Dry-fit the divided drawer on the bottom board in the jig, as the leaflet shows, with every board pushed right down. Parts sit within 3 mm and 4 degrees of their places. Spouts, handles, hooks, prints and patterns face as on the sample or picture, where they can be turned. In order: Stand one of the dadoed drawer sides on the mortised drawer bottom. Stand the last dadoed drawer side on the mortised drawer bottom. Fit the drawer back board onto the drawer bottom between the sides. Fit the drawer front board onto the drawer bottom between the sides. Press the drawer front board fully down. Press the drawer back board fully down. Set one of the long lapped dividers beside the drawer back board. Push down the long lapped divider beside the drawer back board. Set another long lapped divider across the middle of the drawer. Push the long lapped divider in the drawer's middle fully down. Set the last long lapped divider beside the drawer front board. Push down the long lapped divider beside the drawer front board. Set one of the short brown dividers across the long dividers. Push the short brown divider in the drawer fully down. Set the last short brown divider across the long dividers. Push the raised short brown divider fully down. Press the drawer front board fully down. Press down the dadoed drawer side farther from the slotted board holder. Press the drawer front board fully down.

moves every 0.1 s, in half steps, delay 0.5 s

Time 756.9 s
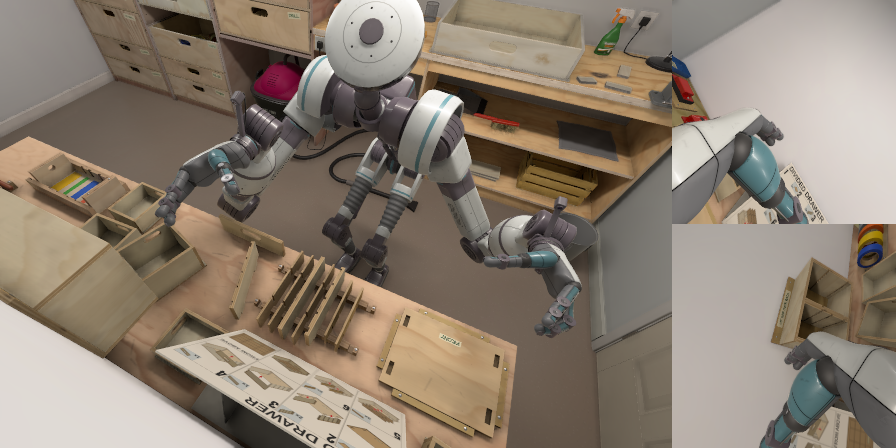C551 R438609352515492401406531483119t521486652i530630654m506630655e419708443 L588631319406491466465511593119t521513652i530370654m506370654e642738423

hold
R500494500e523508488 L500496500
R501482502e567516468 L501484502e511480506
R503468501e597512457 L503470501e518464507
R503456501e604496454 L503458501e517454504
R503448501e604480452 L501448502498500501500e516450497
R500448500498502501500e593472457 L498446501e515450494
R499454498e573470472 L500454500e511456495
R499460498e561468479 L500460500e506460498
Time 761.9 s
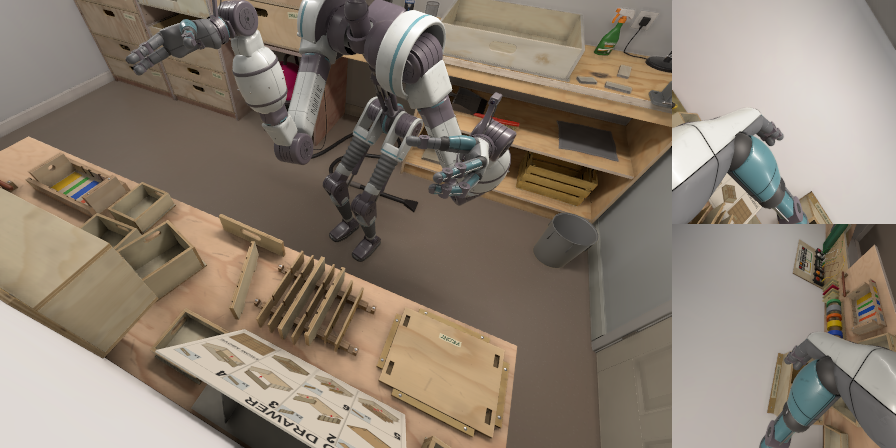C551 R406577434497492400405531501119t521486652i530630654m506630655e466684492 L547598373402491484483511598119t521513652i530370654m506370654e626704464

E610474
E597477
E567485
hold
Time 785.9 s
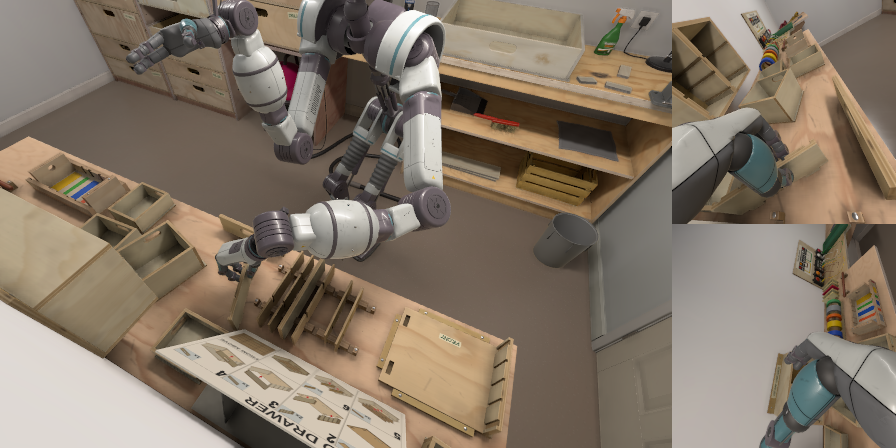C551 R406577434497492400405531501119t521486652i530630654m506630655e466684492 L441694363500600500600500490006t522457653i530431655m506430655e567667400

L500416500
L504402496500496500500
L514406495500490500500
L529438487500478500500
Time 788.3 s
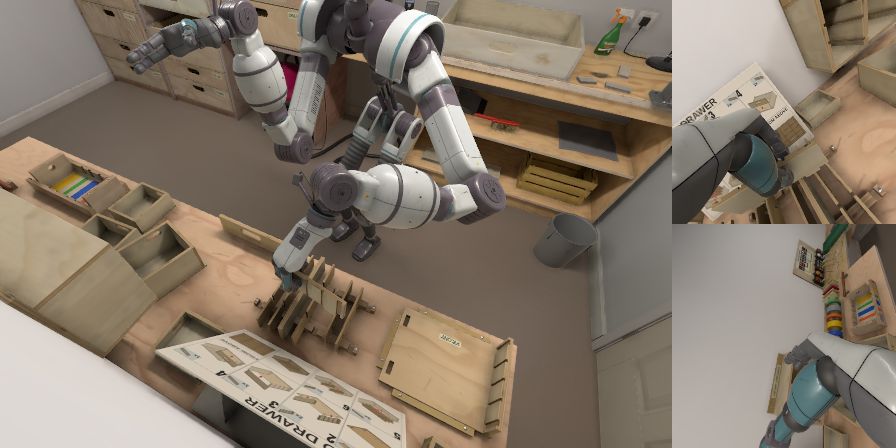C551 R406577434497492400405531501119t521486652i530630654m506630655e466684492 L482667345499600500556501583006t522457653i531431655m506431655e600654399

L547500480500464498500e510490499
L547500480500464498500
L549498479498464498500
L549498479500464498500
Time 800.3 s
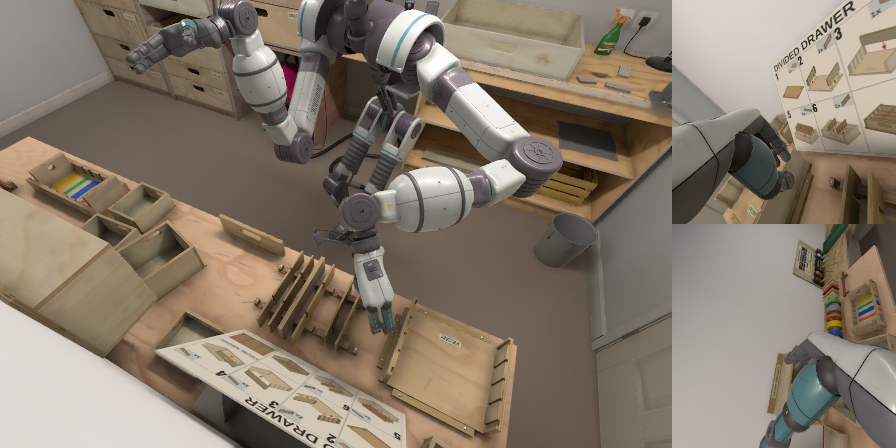C551 R406577434497492400405531501119t521486652i530630654m506630655e466684492 L527675323516595475476528593018t521461653i530423655m506423654e620625399

L477500517495536490500
L477502517497536490500
L477502519496536492500
L477502519496534492500
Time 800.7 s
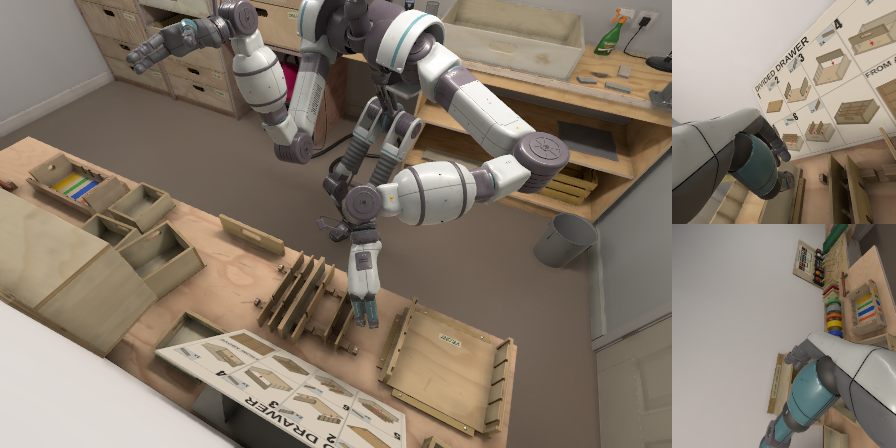C551 R406577434497492400405531501119t521486652i530630654m506630655e466684492 L521675326516593468504532595018t521461653i530423655m506423654e624623401

L477500517497534490500
L477500515497536490500
L477502517497536490500
L477502519495536490500
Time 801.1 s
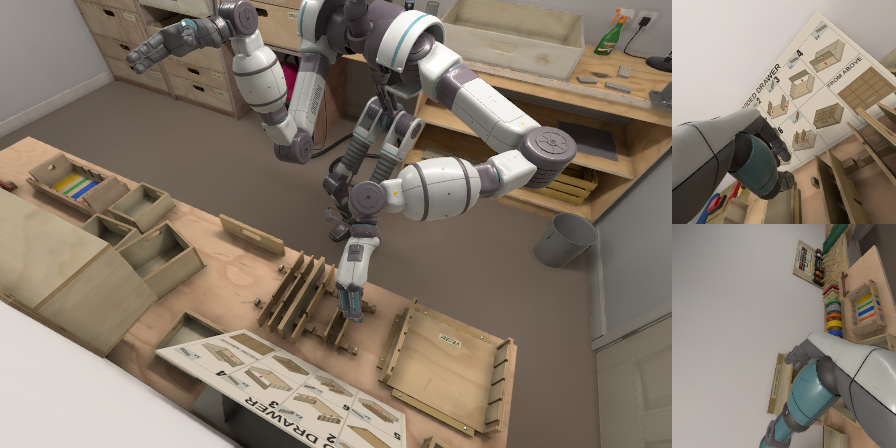C551 R406577434497492400405531501119t521486652i530630654m506630655e466684492 L516675330514591460532534588018t521461653i530423655m506423654e628621402

L477500517494536492500
L479500517496536492500
L479502517497536490500
L477502517497536490500
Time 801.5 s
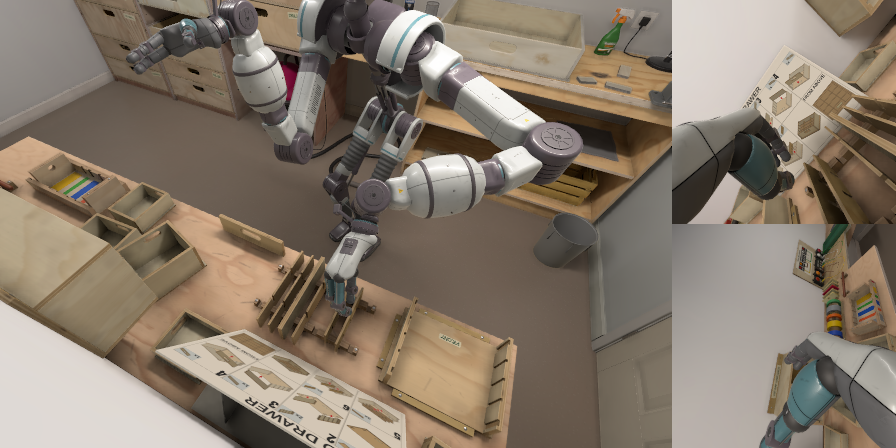C551 R406577434497492400405531501119t521486652i530630654m506630655e466684492 L510675334510588454557533576018t521461653i530423655m506423654e631619404

L477502517497534490500
L479500515497534490500
L479500515497536490500
L477500517497536490500
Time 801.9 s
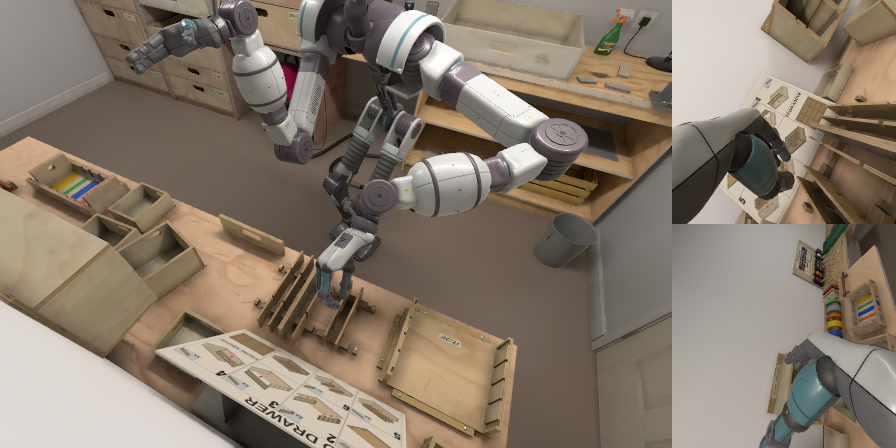C551 R406577434497492400405531501119t521486652i530630654m506630655e466684492 L505675337504586448577530556018t521461653i530423655m506423654e634617406

L477500517497536490500
L477500515497536490500
L477500515497536490500
L477500517497536488500
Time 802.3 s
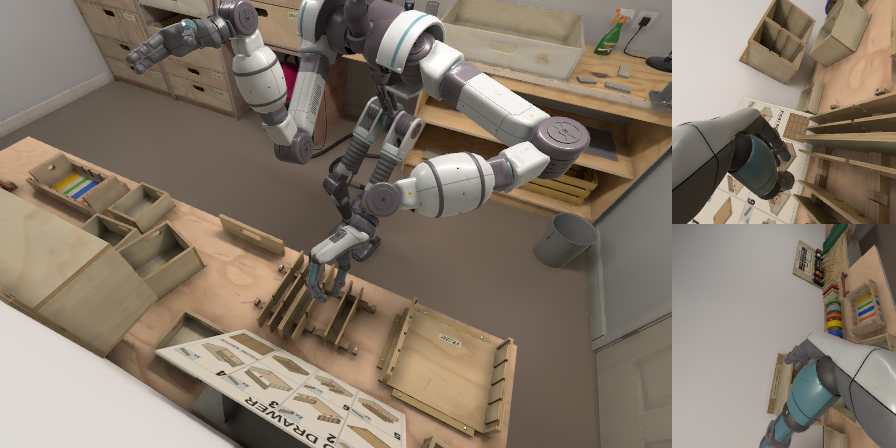C551 R406577434497492400405531501119t521486652i530630654m506630655e466684492 L500675340498584445590525535018t521461653i530423655m506423654e635616406

L477502517497534488500
L477502517497534490500
L479500515497536490500e479496487
L479502515497536488500
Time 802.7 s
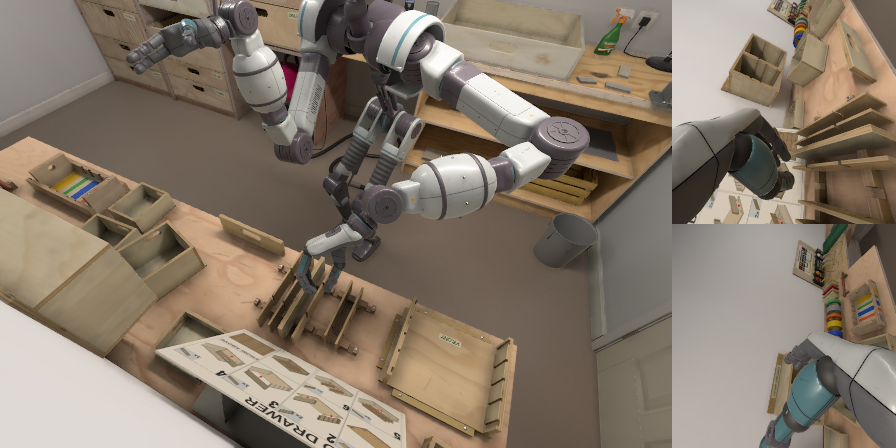C551 R406577434497492400405531501119t521486652i530630654m506630655e466684492 L494675344489582444598517505018t521461653i530423655m506423654e634616406

L479510515497534490500
L481520513496530492500
L490514505498518494500
hold
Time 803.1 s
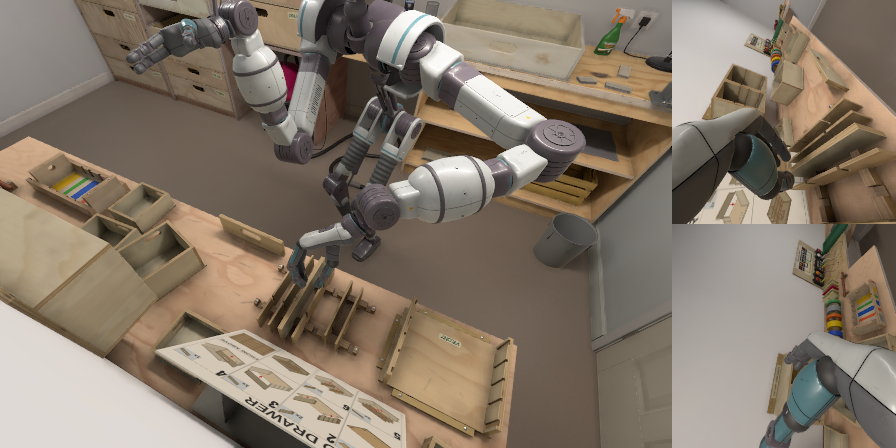C551 R406577434497492400405531501119t521486652i530630654m506630655e466684492 L489676348481582446597509479018t521461653i530423655m506423654e631617404

hold
hold
L500500500
L500504500
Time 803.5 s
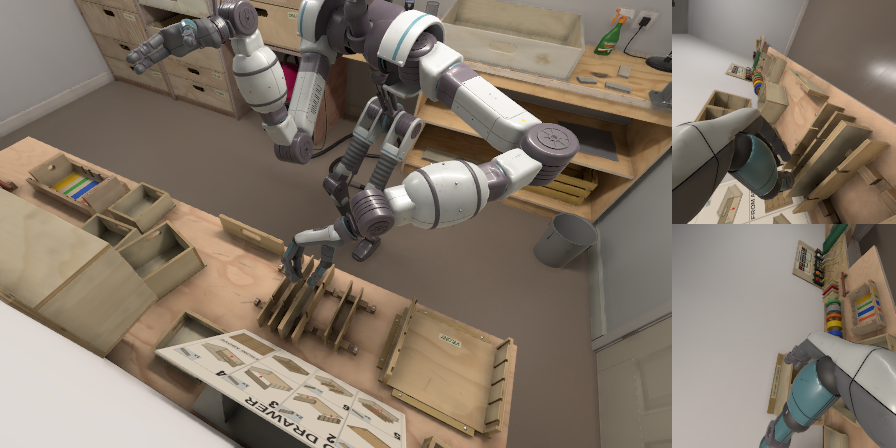C551 R405577434497492400405531501119t521486652i530630654m506630655e466684492 L485678351474582448590501457018t521461653i530423655m506423654e627617401

L498518500
L498530502498502500500
L500524500
hold
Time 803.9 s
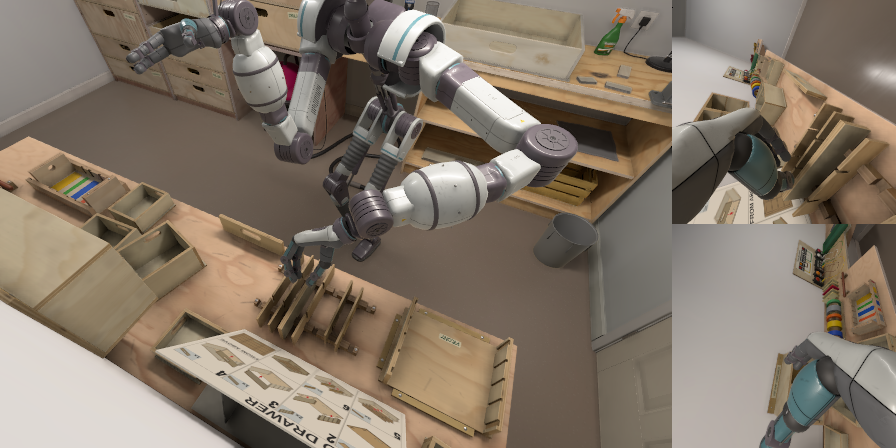C551 R406577434497492400405531501119t521486652i530630654m506630655e466684492 L485678351474582449590500456018t521461653i530423655m506423654e626618401

hold
hold
hold
hold
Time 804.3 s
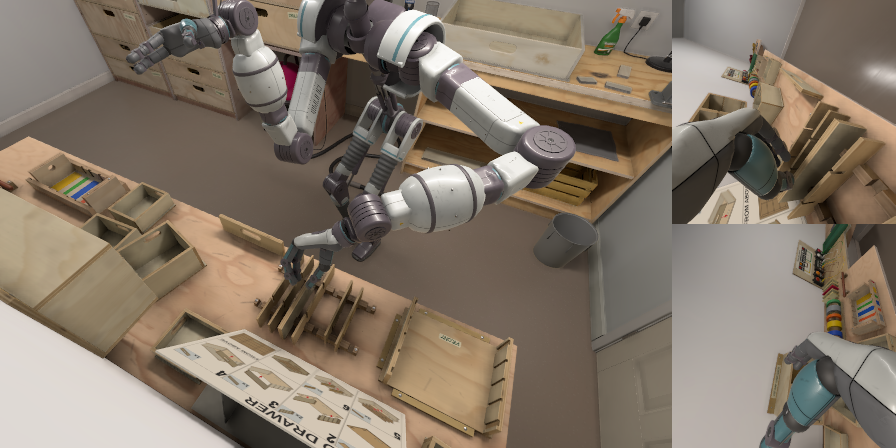C551 R406577434497492400405531501119t521486652i530630654m506630655e466684492 L484682351474582448589500455018t521461653i530423655m506423654e625619401

L500516500
L500530502
L500540502502498500500
L498542500
L500542500
L500532500
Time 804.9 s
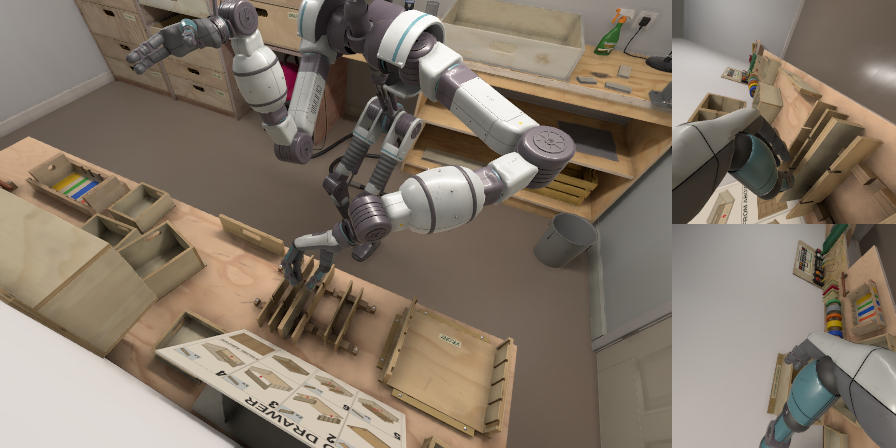C551 R406577434497492400405531501119t521486652i530630654m506630655e466684492 L484683351474582448589500455018t521461653i530423655m506423654e625619401

L500518500
hold
hold
Lt500499500i500502500m500501500
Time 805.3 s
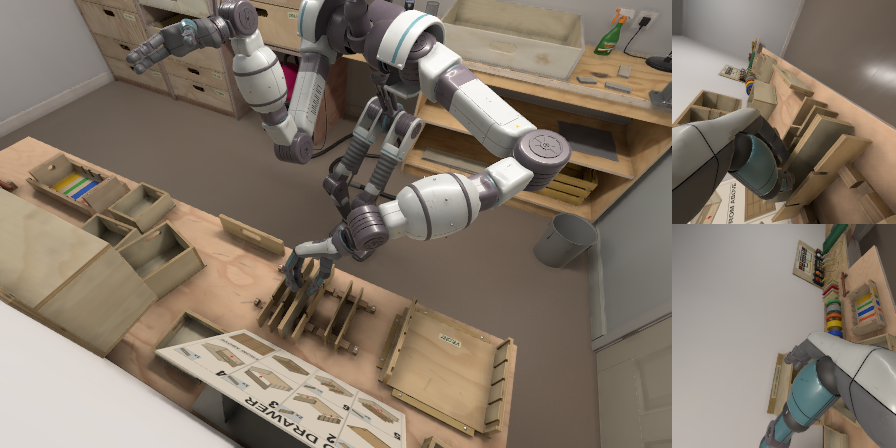C551 R406577434497492400405531501119t521486652i530630654m506630655e466684492 L484692351475582449590500456018t521461653i530423655m506423654e624621400

Lt500495500i500505500m500504500
Lm500505500
Lt500496500i500505500m500505500
Lt500501500i500501500m500505500
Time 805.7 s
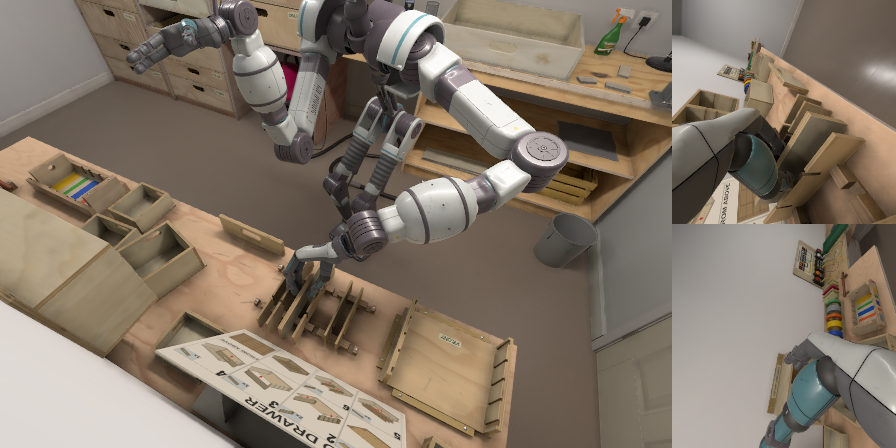C551 R406577434497492400405531501119t521486652i530630654m506630655e466684492 L484695351474582449590501456018t521461653i529423655m506423654e624623400

Lm500502500
L500500500t501491498i500506498m500501499
Lt502482495i500511496m500503498
Lt502477492i500515494m501505497
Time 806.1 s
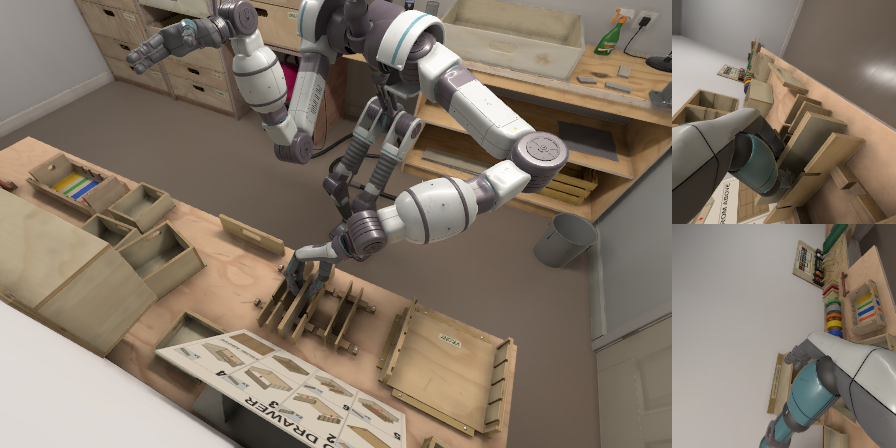C551 R406577434497492400405531501119t521486652i530630654m506630655e466684492 L484695351474582449590500456010t521457653i529427655m506427654e624623400

Lm501506497
Lm501507497
hold
hold
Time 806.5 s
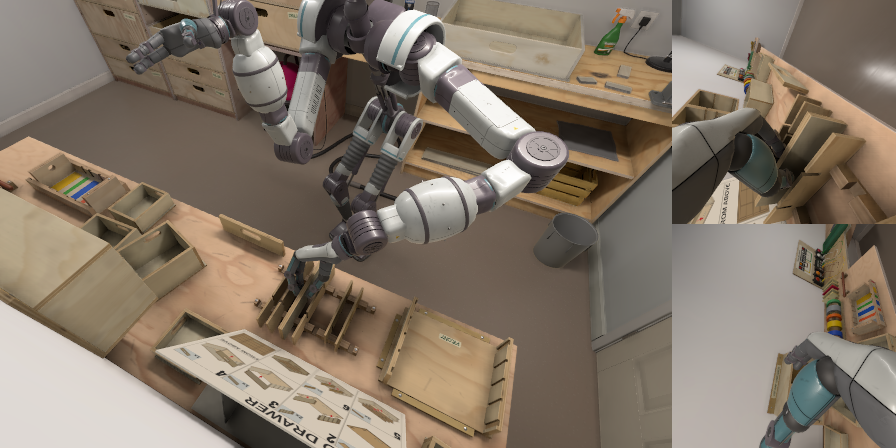C551 R406577434497492400405531501119t521486652i530630654m506630655e466684492 L484695351474582449590500456008t521457653i530429655m506428654e624623400

L500480500
L500458500
L500432500
L500414500
L504402496500498500500e510470503
L513406489500492500500
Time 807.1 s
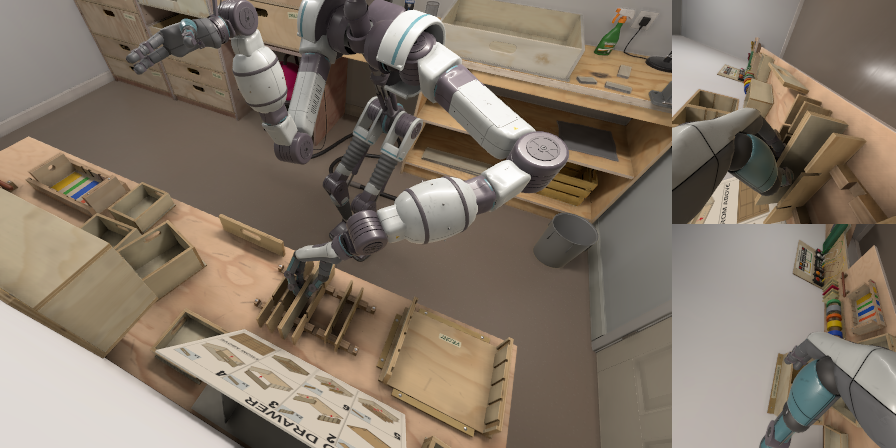C551 R406577434497492400405531501119t521486652i530630654m506630655e466684492 L484695351474582449590500456006t522455653i530429654m506428654e624623400

L532436472500480500500
L550472457500468498500
L561492447500464500500
L561498447500464500500
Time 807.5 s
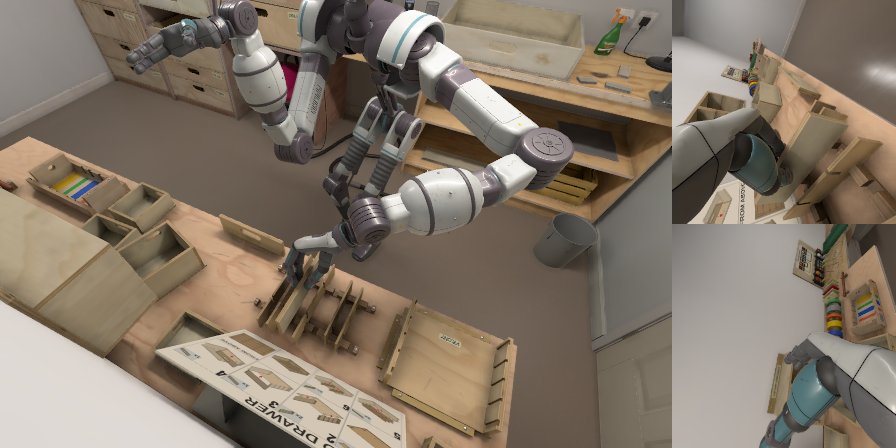C551 R406577434497492400405531501119t521486652i530630654m506630655e466684492 L484682351474582449590500456006t522455653i530429654m506428654e625620401

L561500447498462500500
L557498449498462500500
L559498449498464500500
L559500447498464500500
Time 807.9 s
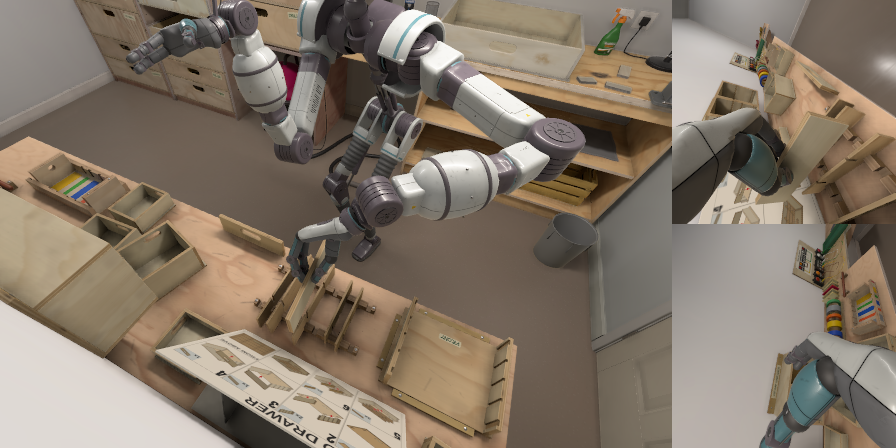C551 R405577434497492400405531501119t521486652i530630654m506630655e466684492 L489668347480582446594500466006t522455653i530430654m506428654e630615403

L559500447500462500500
L559498447500462500500
L559498445498464500500
L559500445498464498500
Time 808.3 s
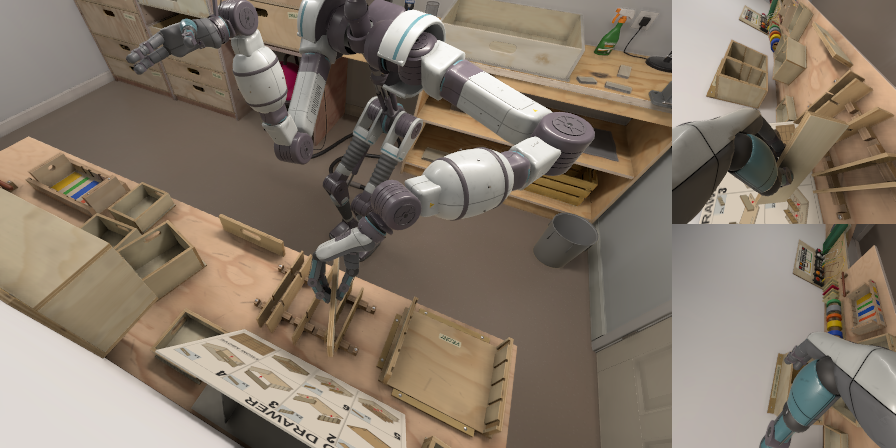C551 R406577434497492400405531501119t521486652i530630654m506630655e466684492 L505667334498582443600500497006t522455653i530430654m506428654e635613406

L561500447500462498500
L559500447500462500500
L559500445498464500500
L559500445498464498500
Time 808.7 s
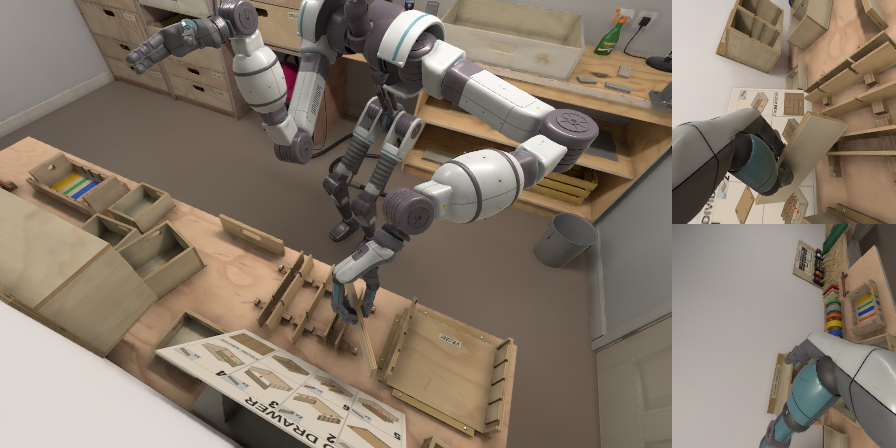C551 R406577434497492400405531501119t521486652i530630654m506630655e466684492 L519667322514582445597500525006t522455653i530430654m506428654e637612408

L559498445498462498500e487500489
L559498445500462500500t503479493m500508497
L559498445500464500500
L559502447500464498500
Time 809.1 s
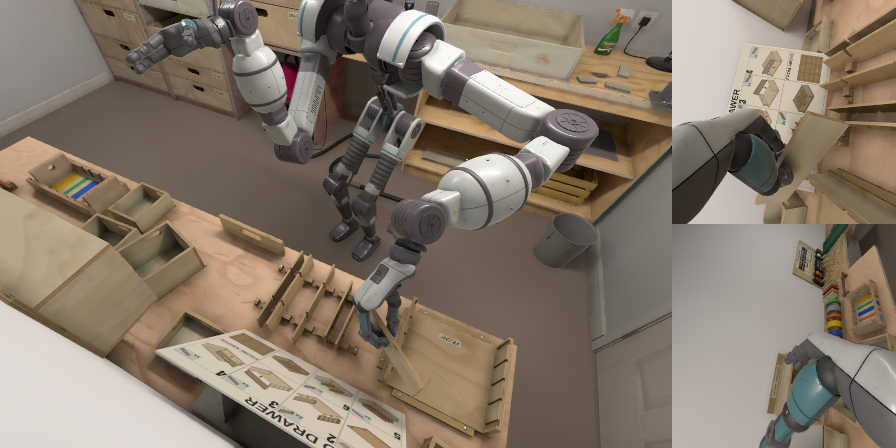C551 R406577434497492400405531501119t521486652i530630654m506630655e466684492 L533667310528583451586500550006t522455653i530430654m506428654e637612408

L557502447498466498500
L549506452498470498500
L534518470498480498500
L515528485500490498500
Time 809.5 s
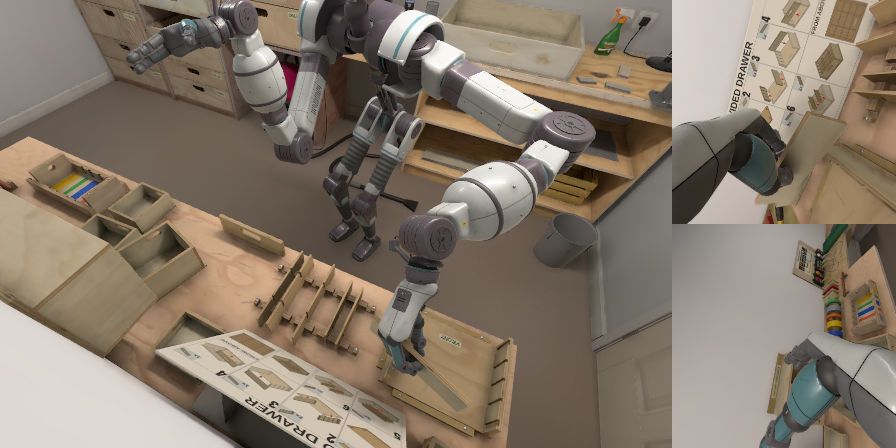C551 R406577434497492400405531501119t521486652i530630654m506630655e466684492 L547667298541583461569501573006t522455653i530430654m506428654e634612406

L504520494
L500506500
hold
hold
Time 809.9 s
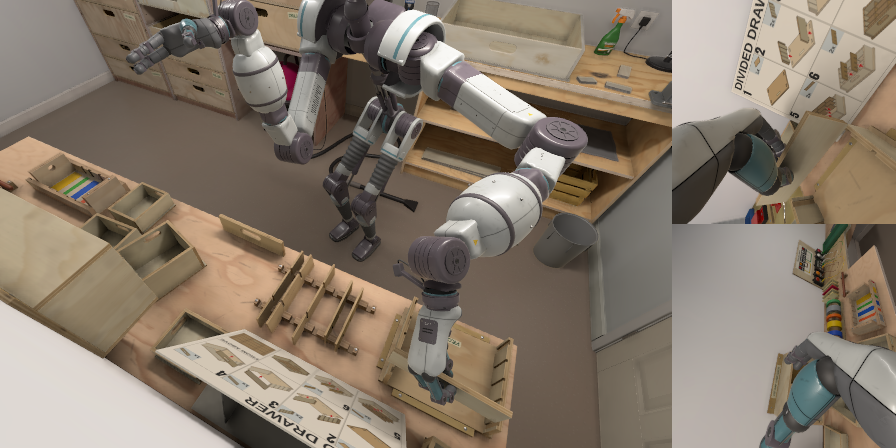C551 R406577434497492400405531501119t521486652i530630654m506630655e466684492 L560668288549582472548501588006t522455653i530430654m506429654e629615403

hold
hold
hold
L500504504496500500500
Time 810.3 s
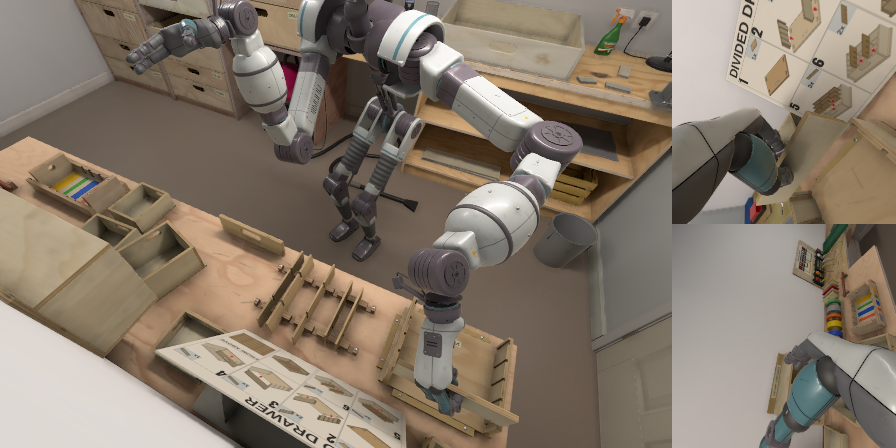C551 R406577434497492400405531501119t521486652i530630654m506630655e466684492 L562672286551582475544500590006t522455653i530429654m506429654e628616402

L500508508494502500500
L502510508494502500500
L502506506494502500500
L500504504
L498502502498500500500
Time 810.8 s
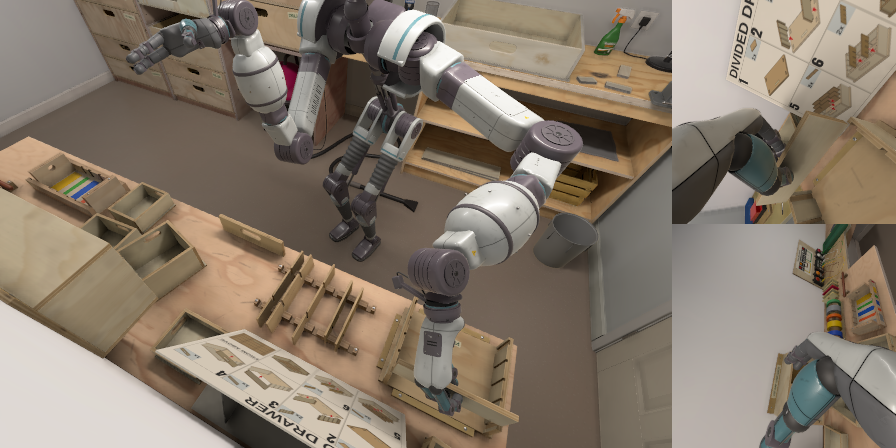C551 R406577434497492400405531501119t521486652i530630654m506630655e466684492 L562672286551582474544500590006t522455653i530429654m506429654e628616402

hold
hold
hold
hold
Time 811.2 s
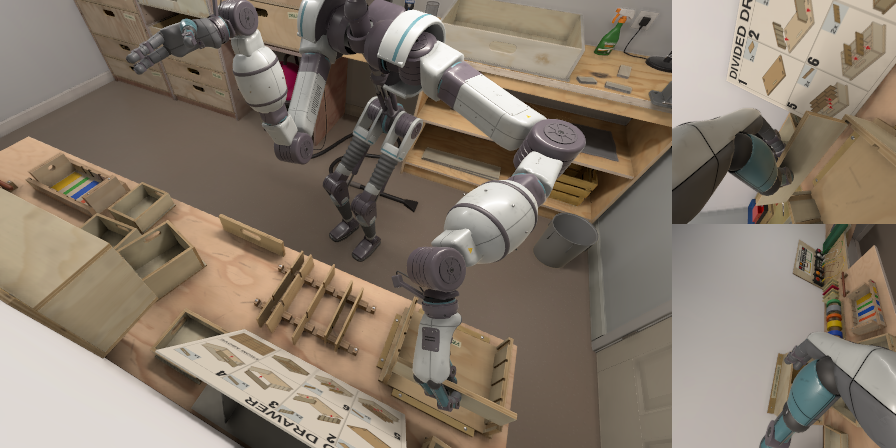C551 R406577434497492400405531501119t521486652i530630654m506630655e466684492 L562674287551580470546504589006t522455653i530430654m506429654e630616403

hold
L502496500
L502496500502500500500
L502500500
L500504502500500498500
L498506502
L496506502498500498500
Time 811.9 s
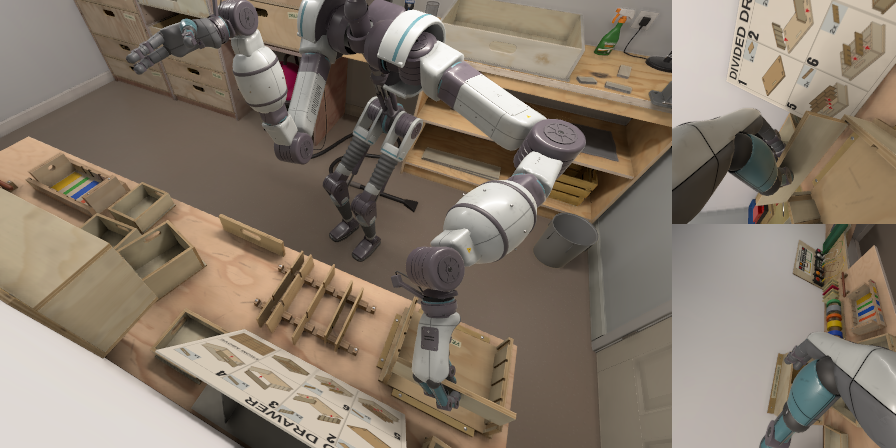C551 R406577434497492400405531501119t521486652i530630654m506630655e466684492 L562674287551580470545505589006t522455653i530430654m506429654e630616403

L496504502
L496504502
L498504500
L500506500502500502500
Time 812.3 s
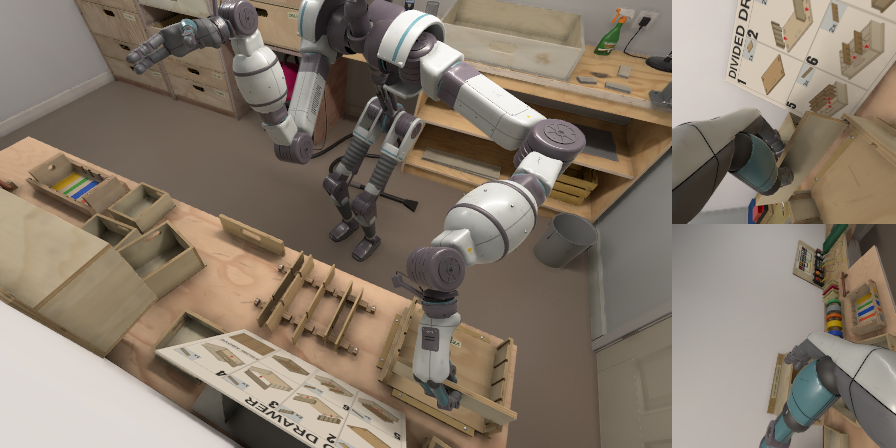C551 R406577434497492400405531501119t521486652i530630654m506630655e466684492 L562674287552580470545504589006t522455653i530430654m506429654e630616403

L502508500502500504500
L504510498502500504500
L502510498
L500510500
